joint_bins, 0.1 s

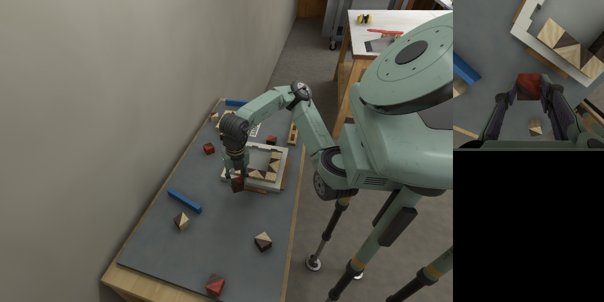R joints 71 113 -64 124 -57 96 126, 563 1 971, 1 1 -100, -91 -42 -1, 41. Torso joints 585. Base. Camera 457 563 1647, 17 -72 -68, -98 -17 -7

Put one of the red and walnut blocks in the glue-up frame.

148 125 131 134 129 130 135 70 128 128 128 128
